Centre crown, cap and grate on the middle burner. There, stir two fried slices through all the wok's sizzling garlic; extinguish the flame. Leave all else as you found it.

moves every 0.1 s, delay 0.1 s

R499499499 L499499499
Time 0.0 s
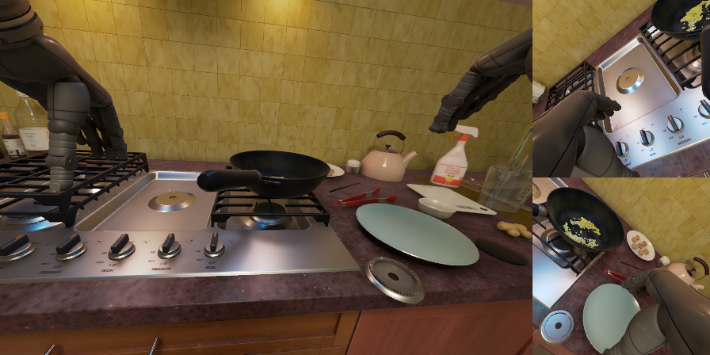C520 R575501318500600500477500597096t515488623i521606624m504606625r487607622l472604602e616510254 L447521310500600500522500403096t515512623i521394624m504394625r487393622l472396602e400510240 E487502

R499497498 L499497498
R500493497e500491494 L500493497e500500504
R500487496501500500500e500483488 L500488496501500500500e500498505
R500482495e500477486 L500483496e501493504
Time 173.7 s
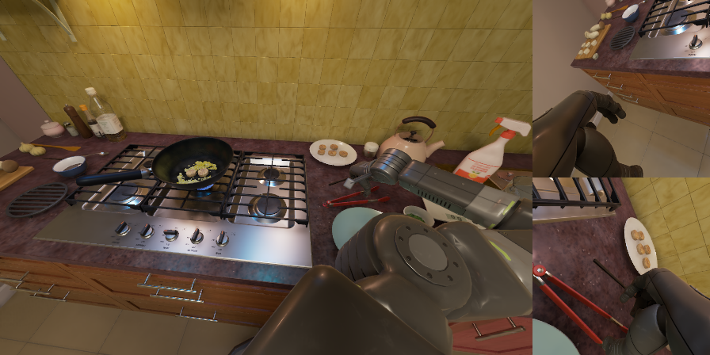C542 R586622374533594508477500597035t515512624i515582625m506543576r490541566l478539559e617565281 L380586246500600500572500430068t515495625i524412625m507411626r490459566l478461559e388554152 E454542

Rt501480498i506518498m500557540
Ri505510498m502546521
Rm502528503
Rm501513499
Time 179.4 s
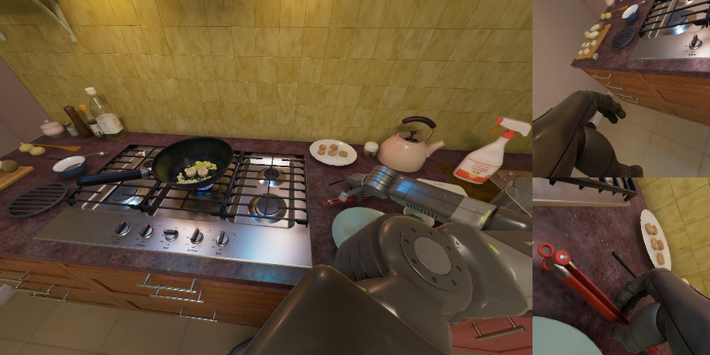C542 R586636374533594508477500597010t515534624i524558625m507560624r490542556l478542551e616570282 L380586246500600500572500430068t515495625i524412625m507411626r490459566l478461559e388554151 E454542

R495474501t501509498i499494498m500495498r500501500e501494499
R490468501t501510497i498494498m500494498e501493501
R485463501t501512496i498493497m500494497e500492506
R479458502t501513495e499492512
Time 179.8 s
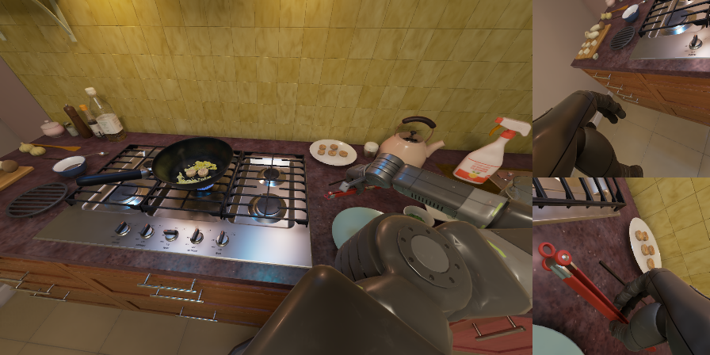C542 R583624374533594508477500597007t515535624i523557625m506558624r490543556l478542551e616567282 L380586246500600500572500430068t515495625i524412625m507411626r490459566l478461559e388554152 E454542

R474456504500501500500i499493497e499493517
R471458505499501502500t502514495i499492497m499493497e498494521
R469462505499501506500t502513496e496498522
R468468507499501510500
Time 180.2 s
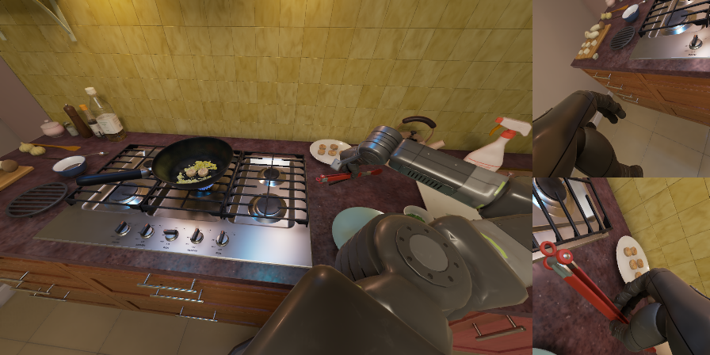C542 R573607376531595507478500597006t515536623i524557625m506558624r490543556l478542551e616564289 L380586246500600500572500430068t515495625i524412625m507411626r490459566l478461559e388554152 E454542

R468474508499502513500
R467479509498502515500
R466482509498502517500
R465484510498502518500e493505519
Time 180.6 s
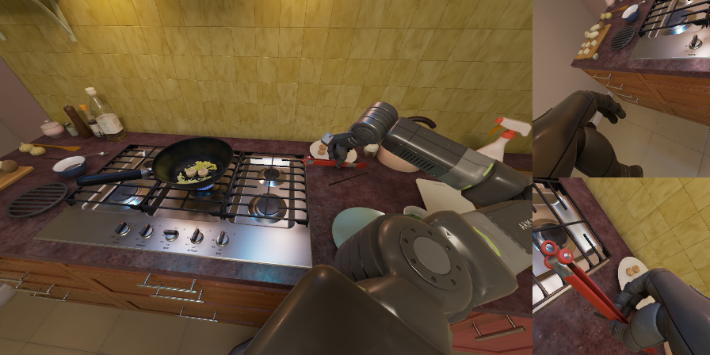C542 R558597379511599505480498598007t515535624i524556625m506557624r490543556l478542551e614564298 L380587246500600500572500430068t515495625i524412625m507411626r490459566l478461559e388554151 E454542

R465484510498503519500e494506516
R465484510498503519500e493505516
R465484509499502518500
R466485509499502518500
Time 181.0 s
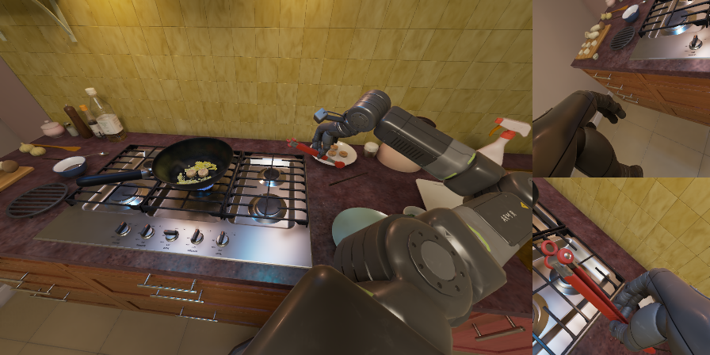C542 R543590383484599502485496599007t515535624i524556625m506557624r490543556l478542551e611566306 L380587246500600500572500430068t515495625i524412625m507411626r490459566l478461559e388554151 E454542

R466485509498503518500
R466484509498503518500
R466484509498502519500
R466485509499502519500
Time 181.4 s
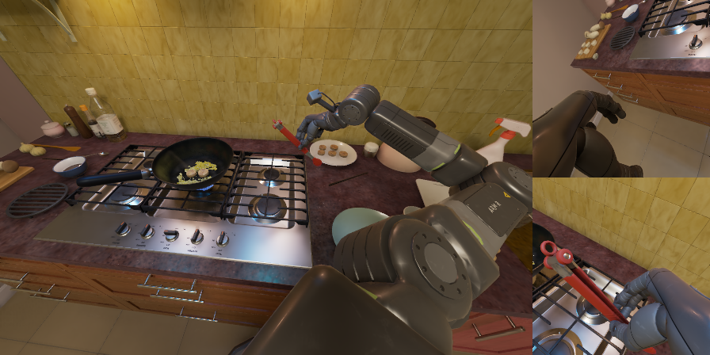C542 R527584386458591501490495599007t515535624i524556625m506557624r490543556l478542551e608566312 L380587246500600500572500430068t515495625i524412625m507411626r490459566l478461559e388554151 E454542

R466486509499503518500e492502513
R465486509498503518500
R465485509498502518500
R465486508498502518500
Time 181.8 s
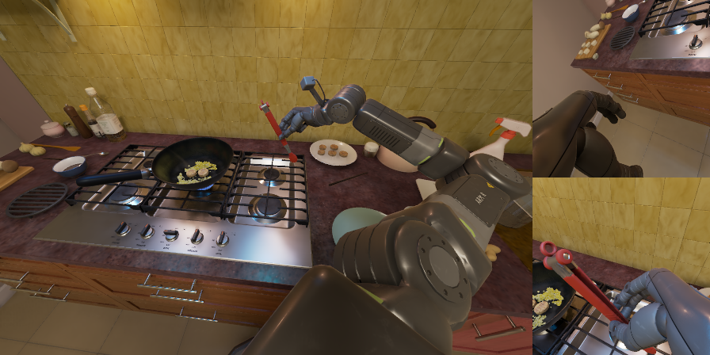C542 R512577390435576500495496600007t515535624i524556625m506557624r490543556l478542551e604565318 L380587246500600500572500430068t515495625i524412625m507411626r490459566l478461559e388554151 E454542

R465486508499503519500
R465486508499503519500
R466486508498503518500
R468487508498502517500
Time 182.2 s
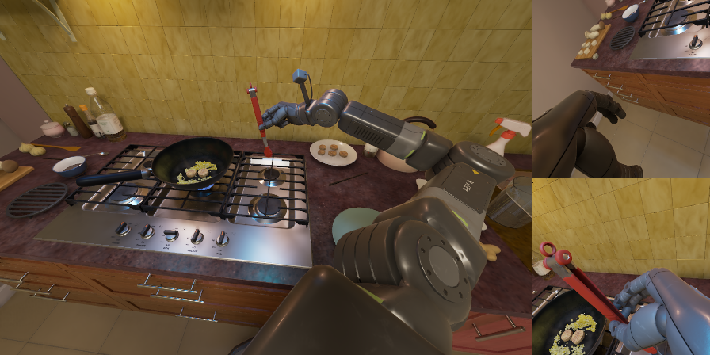C542 R498571394418558501499497600007t515535624i524556625m506557624r490543556l478542551e601562324 L380587246500600500572500430068t515495625i524412625m507411626r490459566l478461559e388554151 E454542

R471489507499502515500
R478492505499502511500
R485493503499501508500
R493496501
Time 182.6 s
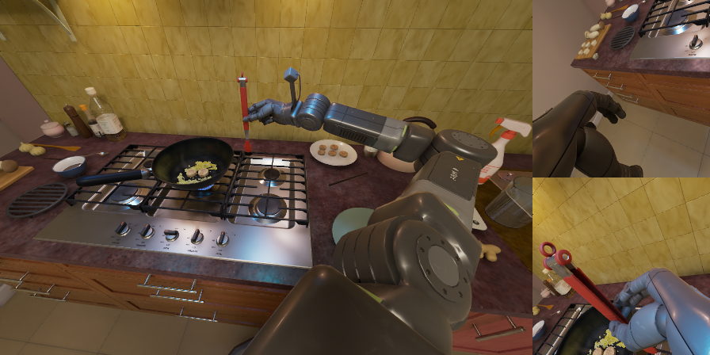C542 R485566397408538502503500600007t515535624i524556625m506557624r490543556l478542551e596558330 L380587246500600500572500430068t515495625i524412625m507411626r490459566l478461559e389554151 E454542

R498498500500501501500
hold
hold
R493499500
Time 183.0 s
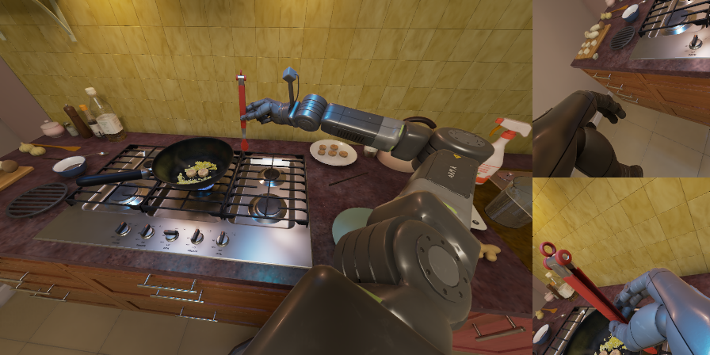C542 R484566397407536503503500600007t515535624i524556624m506557624r490543556l478542551e595558331 L380587246500600500572500430068t515495625i524412625m507411626r490459566l478461559e388554151 E454542

R484500501
R474500502499500500500
R467500503498500500500
R462500504497500499500
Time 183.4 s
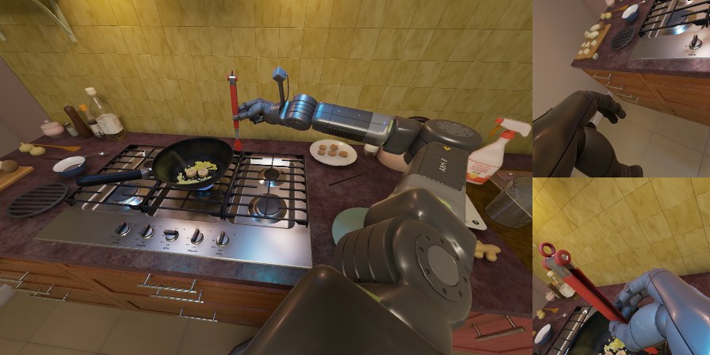C542 R476566398407536503503501600007t515535624i524556625m506557624r490543556l478542551e591555335 L380587246500600500572500430068t515495625i524412625m507411626r490459566l478461559e388554151 E454542

R461501504
R462504503498500499500
R466509503
R471515502499500500500
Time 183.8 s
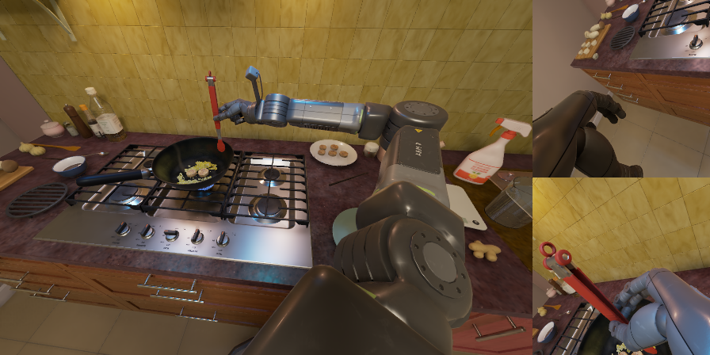C542 R460568399407537501503504600006t515535624i524556625m506557624r490543556l478542551e578549344 L380587246500600500572500430068t515495625i524412625m507411626r490459566l478461559e389554151 E454542

R476522501e477499511
R482526501
R486528501
R489528501
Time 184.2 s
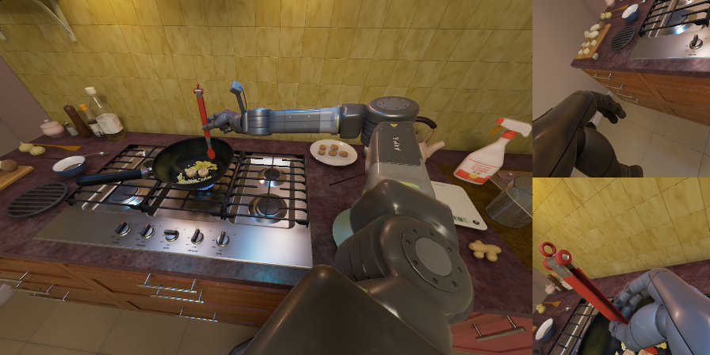C542 R450577400407537501503505600006t515535624i524556624m506557624r490543556l478542551e568549349 L380587246500600500572500430068t515495625i524412625m507411626r490459566l478461559e389554151 E454542

R492526500
R496522500e495517502 Le500499500
R499518499e499517500
R501512499e499513500
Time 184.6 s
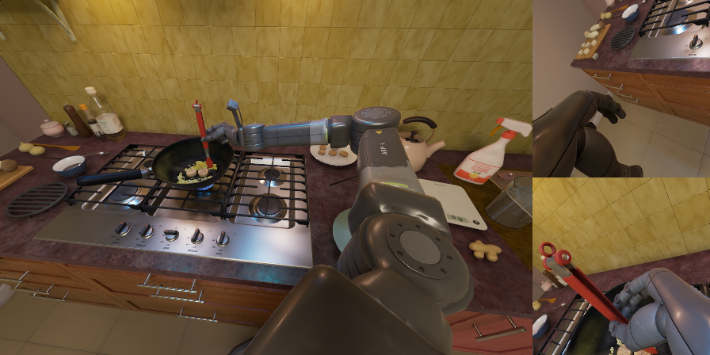C542 R447588401407537501503505600006t515535624i524556624m506557624r490543556l478542551e564555351 L380587246500600500572500430068t515495625i524412625m507411626r490459566l478461559e389553151 E454542

R501507499e499508500
R500504499e499506500
hold
hold
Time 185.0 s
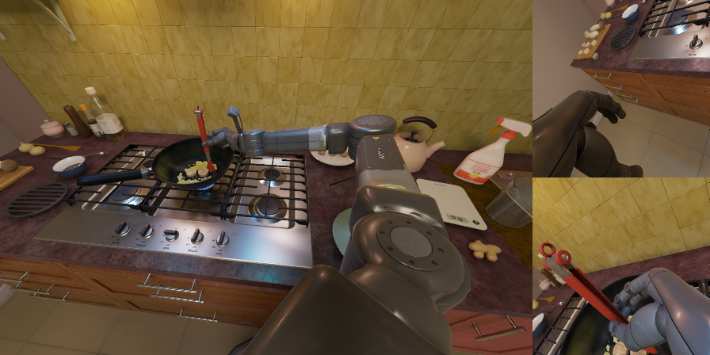C542 R447592401407537501503505600006t515535624i524556624m506557624r490543556l478542551e563559351 L380587246500600500572500430068t515495625i524412625m507411626r490459566l478461559e389553151 E454542

hold
hold
hold
R502498499
hold
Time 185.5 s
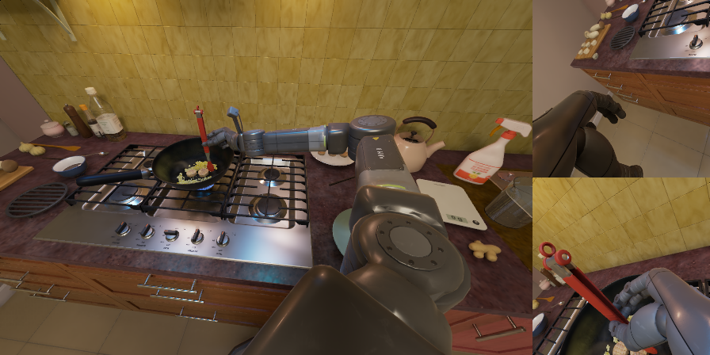C542 R447592401407537501503505600006t515535624i524556624m506557624r490543556l478542551e563559351 L380587246500600500572500430068t515495625i524412625m507411626r490459566l478461559e389553151 E454542

hold
R501499499
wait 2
R500501499
R500503499
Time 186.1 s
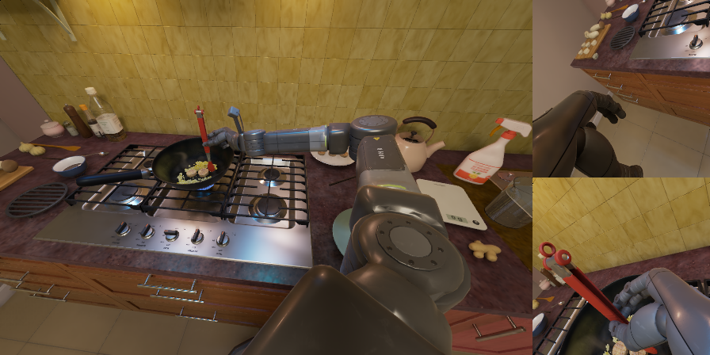C542 R448592401407537501503505600006t515535624i524556624m506557624r490543556l478542551e564559351 L380587246500600500572500430068t515495625i524412625m507411626r490459566l478461559e389553151 E454542

R500504499t501514496i498492498
R500505499m500493496e499506500
R500505499e501509499
R501505499e501508499
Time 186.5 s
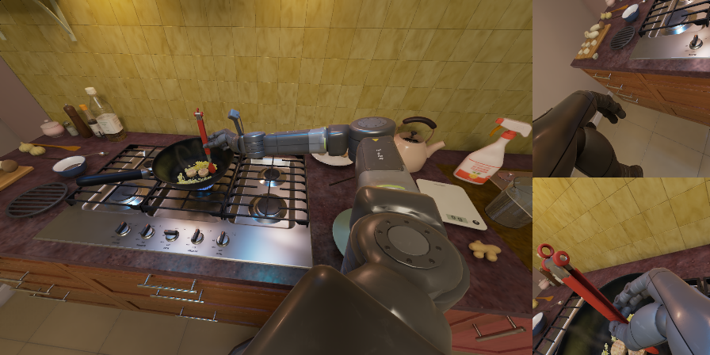C542 R448594400407537501503505600006t514535624i523556625m506557624r490543556l478542551e564561351 L380587246500600500572500430068t515495625i524412625m507411626r490459566l478461559e389553151 E454542

R501504499e501506499
R500504499e501506499
R500502500
R500499499
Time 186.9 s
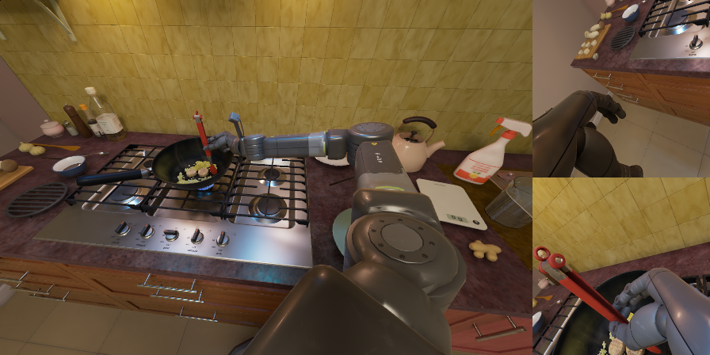C542 R448596400407537501503505600006t515535624i523556625m506556623r490543556l478542551e564564350 L380587246500600500572500430068t515495625i524412625m507411626r490459566l478461559e389553151 E454542

hold
R500499500
hold
hold
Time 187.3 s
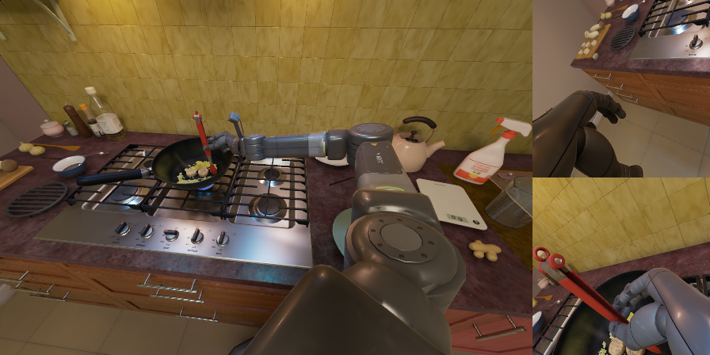C542 R448596400407537501503505600006t515535624i523556625m506556623r490543556l478542551e564564350 L380587246500600500572500430068t515495625i524412625m507411626r490459566l478461559e389553151 E454542

hold
hold
hold
Rt502515495m500494498
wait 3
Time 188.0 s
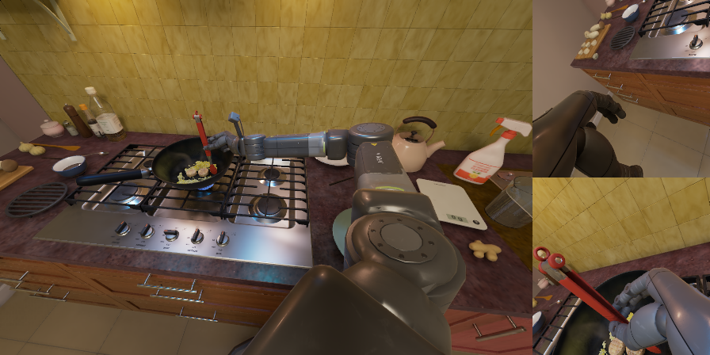C542 R448596400407537501503505600007t515535624i523556625m506557624r490543556l478542551e564564350 L380587246500600500572500430068t515495625i524412625m507411626r490459566l478461559e389553151 E454542

hold
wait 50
R504498492
R507497482
R504496471
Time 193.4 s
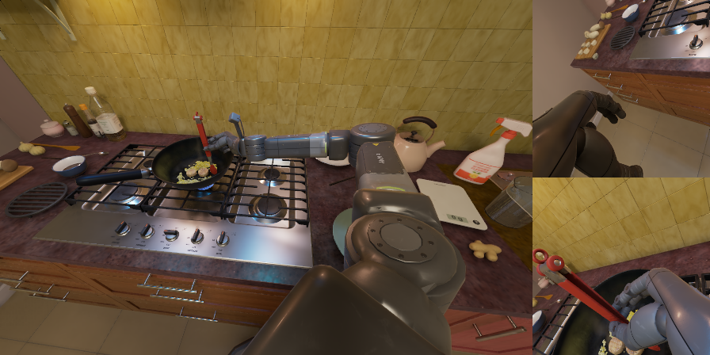C542 R449596398407537501503505600006t514535624i523556625m507557624r490543556l478542551e565564350 L380587246500600500572500430068t515495625i524412625m507411626r490459566l478461559e389553151 E454542

R498496464
R486497462
R475498467
R465498477t504515494i499494497m499493496
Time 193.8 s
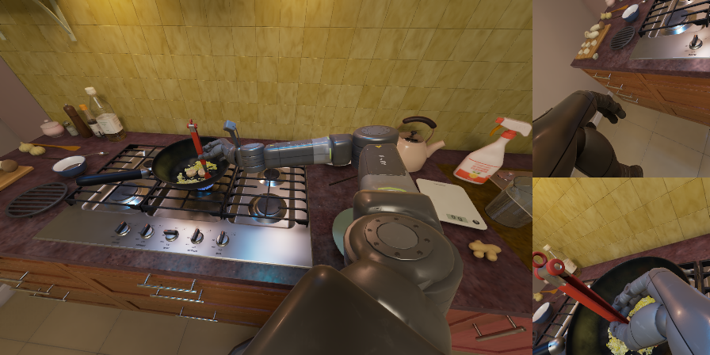C542 R445595384407537501503505600006t514535624i523555625m507557625r490543556l478542551e566565349 L380586246500600500572500430068t515495625i524412625m507411626r490459566l478461559e388553151 E454542

R460499486e463516508
R459499496e461517506
R459500503e460512505
R463499513e462505504
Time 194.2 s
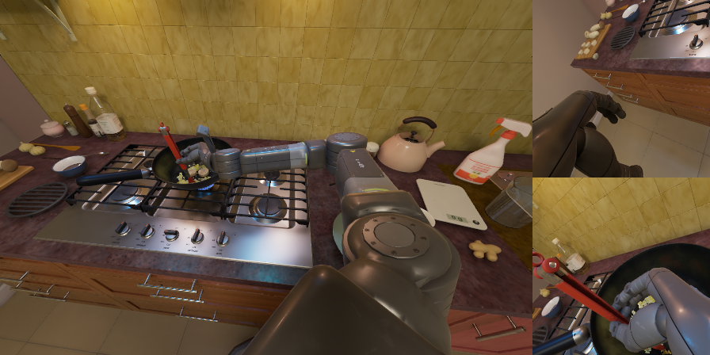C542 R431595379407537501503505600006t514535623i523556625m506557624r490543556l478542551e552571352 L380587246500600500572500430068t515495625i524412625m507411626r490459566l478461559e389553151 E454542

R466500521e464502503
R473499529
R481500535
R491499540t502514495i499492497m500495498
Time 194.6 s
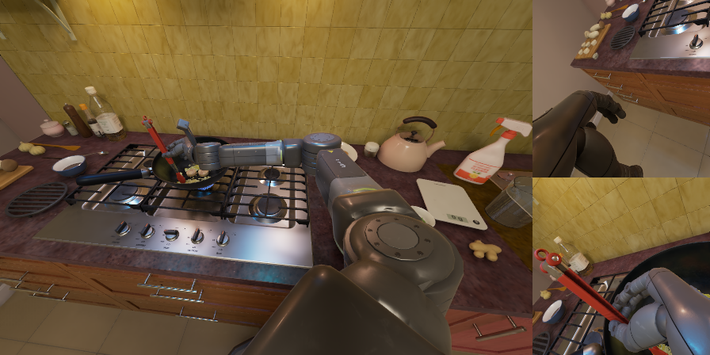C542 R415595389407537501503505600006t516535623i523557625m506556623r490543556l478542551e537572354 L380587246500600500572500430068t515495625i524412625m507411626r490459566l478461559e389553151 E454542

R501499541
R510498542e494490502
R516499539
R524498535
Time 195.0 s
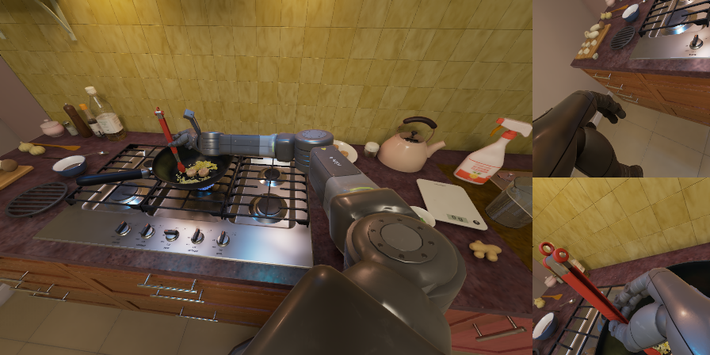C542 R415596407407537501503505600006t516535623i524556625m506557624r490543556l478542551e532570354 L380587246500600500572500430068t515495625i524412625m507411626r490459566l478461559e389553151 E454542

R531499529
R537497521
R540498511
R542499500
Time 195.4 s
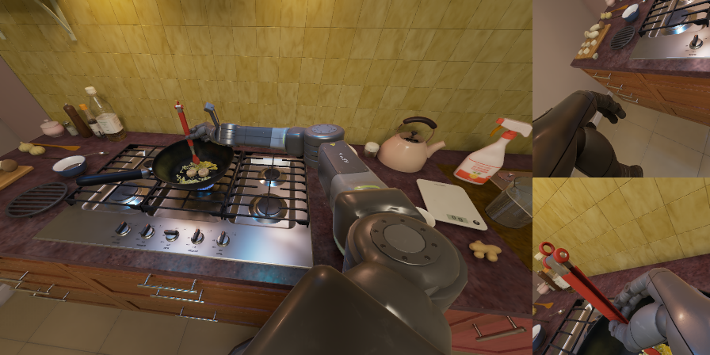C542 R426595417407537501503505600006t516535623i524556625m506557624r490543556l478542551e538567354 L380587246500600500572500430068t515495625i524412625m507411626r490459566l478461559e389553151 E454542

R541499490e542496495
R535499479
R529499471
R519499464
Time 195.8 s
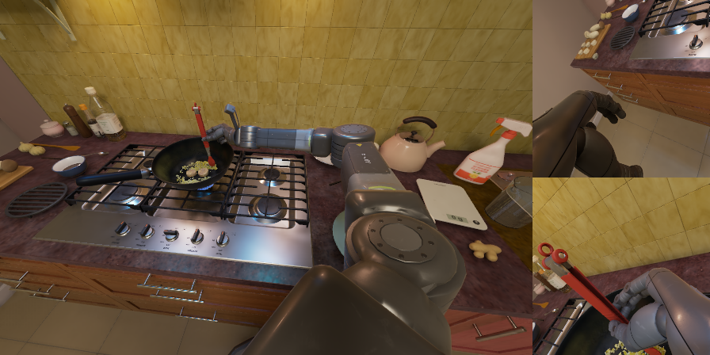C542 R444596412407537501503505600006t516535623i524556625m506557624r490543556l478542551e555566352 L380587246500600500572500430068t515495625i524412625m507411626r490459566l478461559e389553151 E454542

R511498459 L500499499
R502498457
R496499458e508500497
R485499462t501514496
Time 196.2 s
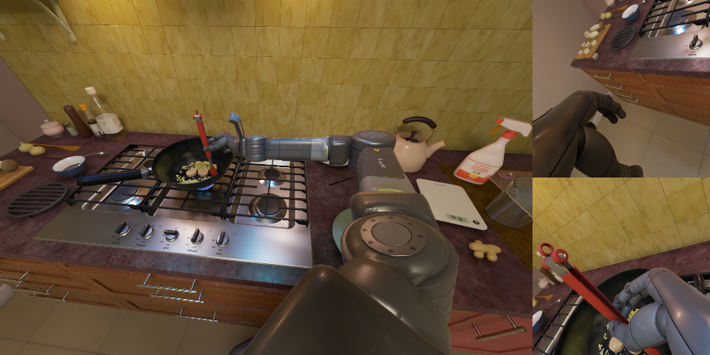C542 R448595396407537501503505600006t516535623i524556625m506557624r490543556l478542551e566568349 L380587246500600500572500430068t515495625i524412625m507411626r490459566l478461559e389553151 E454542

R475499467
R466499477
R461499487
R460499500e461506508
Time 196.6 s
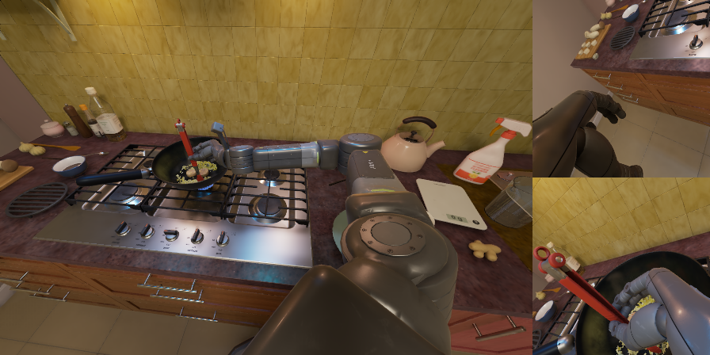C542 R439595384407537501503505600007t515535624i524556625m506557624r490543556l478542551e560570351 L380587246500600500572500430068t515495625i524412625m507411626r490459566l478461559e389553151 E454542

R461499511
R468499522
R477499531
R491498537
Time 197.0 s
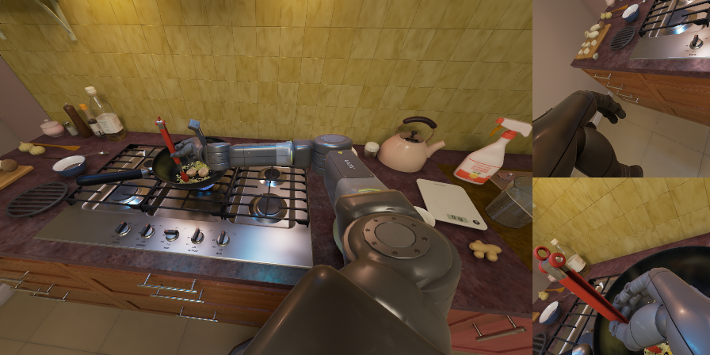C542 R422595390407537501503505600007t515535624i524556625m506557624r490543556l478542551e544573353 L380587246500600500572500430068t515495625i524412625m507411626r490459566l478461559e389553151 E454542

R505498539e494491502
R520498534
R532498525
R538499508
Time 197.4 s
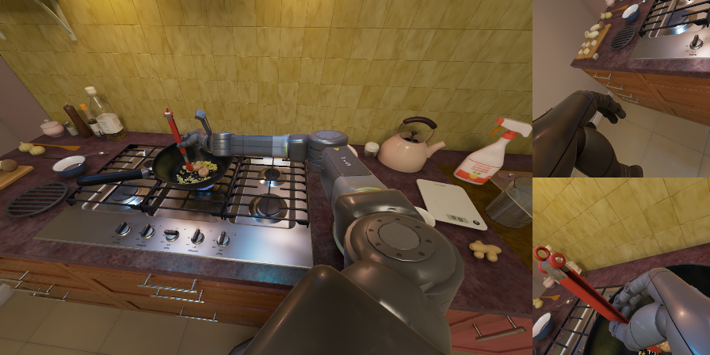C542 R425595405407537501503505600007t515535624i524556625m506557624r490543556l478542551e541570354 L380587246500600500572500430068t515495625i524412625m507411626r490459566l478461559e389553151 E454542

R537498491
R526499475
R512499465e520500496
R493499462
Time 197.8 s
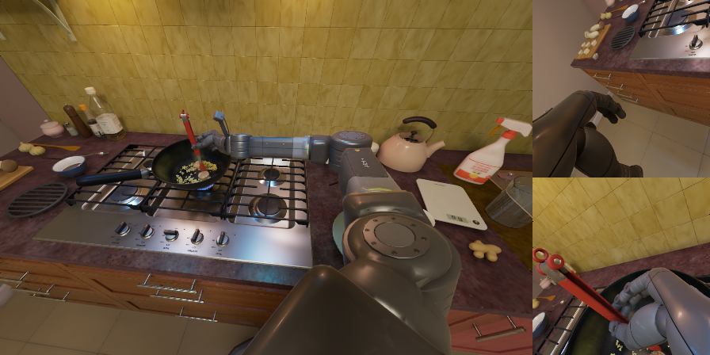C542 R437595399407537501503505600007t515535624i523556625m506557624r490543556l478542551e554570352 L380587246500600500572500430068t515495625i524412625m507411626r490459566l478461559e389553151 E454542

R478498467
R466499478
R461499492
R462499507t504515495e461501504
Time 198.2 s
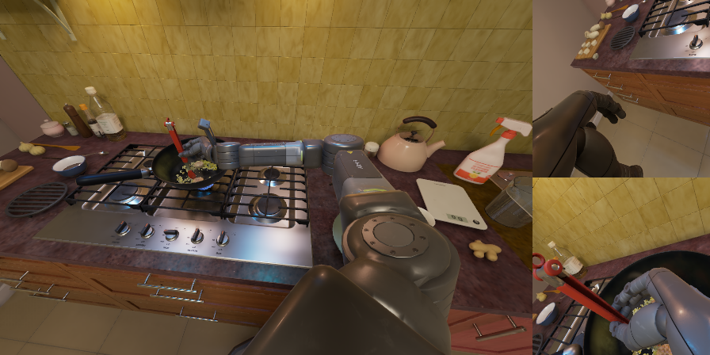C542 R429595389407537501503505600007t514535624i523555625m507558624r490543556l478542551e550572353 L380586246500600500572500430068t515495625i524412625m507411626r490459566l478461559e389553151 E454542

R466499519
R475498529
R484499535
R497498540
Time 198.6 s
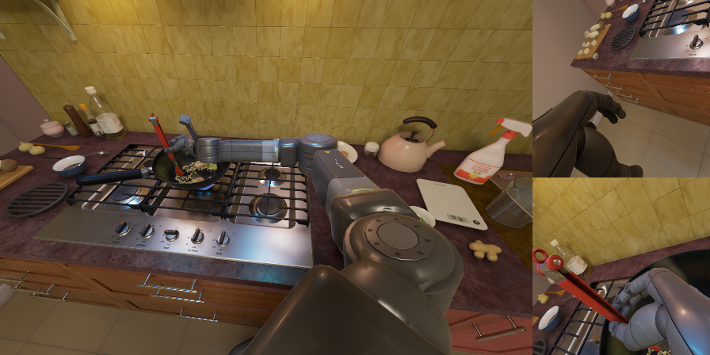C542 R414595397407537501503505600007t515535624i523556625m506557624r490543556l478542551e535572353 L380587246500600500572500430068t515495625i524412625m507411626r490459566l478461559e389553151 E454542

R509499540
R522498537e504487503
R531498530
R538497519
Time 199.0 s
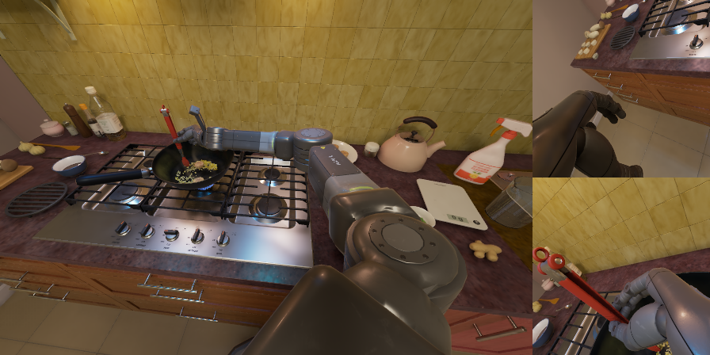C542 R418595413407537501503505600007t515535624i523556625m506557624r490543556l478542551e531569354 L380587246500600500572500430068t515495625i524412625m507411626r490459566l478461559e389553151 E454542

R540499506
R539500491
R534499479
R522499468e532501495
